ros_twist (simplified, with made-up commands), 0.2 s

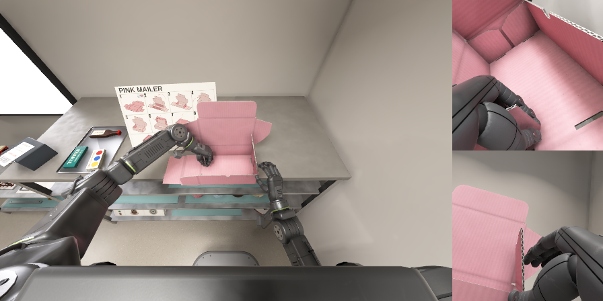R 410 -123 955, 82 43 -37, 49 -19 85, 38, tips 12 19 105, 16 67 106, 3 73 105, -10 79 102, -23 80 90. L 501 91 874, -15 -1 -99, -9 100 1, 0, tips 12 -32 103, 18 -42 104, 2 -40 103, -9 -38 101, -22 -44 91. Base. Head 0 52. Camera 124 -1 1452, 62 0 -78, 0 -100 0

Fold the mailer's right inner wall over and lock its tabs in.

right_twist: {linear: {x: -0.001, y: 0.004, z: 0.000}, angular: {x: -0.06, y: 0.00, z: 0.06}}
right_gripper: {position: 0.048}
right_thumb: {thumb_x: -0.004, thumb_y: -0.048, thumb_z: 0.000}
right_index: {index_x: 0.002, index_y: 0.031, index_z: 0.000}
right_middle: {middle_x: 0.000, middle_y: 0.014, middle_z: 0.001}
right_ring: {ring_x: 0.000, ring_y: 0.000, ring_z: 0.000}
right_little: {little_x: 0.000, little_y: 0.000, little_z: 0.000}
left_twist: {linear: {x: 0.000, y: -0.002, z: 0.000}, angular: {x: 0.00, y: 0.00, z: 0.00}}
left_gripper: {position: 0.000}
left_thumb: {thumb_x: 0.000, thumb_y: 0.000, thumb_z: 0.000}
left_index: {index_x: 0.000, index_y: 0.000, index_z: 0.000}
left_middle: {middle_x: 0.000, middle_y: 0.000, middle_z: 0.000}
left_ring: {ring_x: 0.000, ring_y: 0.000, ring_z: 0.000}
left_little: {little_x: 0.000, little_y: 0.000, little_z: 0.000}
cmd_vel: {linear: {x: 0.000, y: 0.000}, angular: {z: 0.00}}
head: {pan: 0.00, tilt: 0.00}
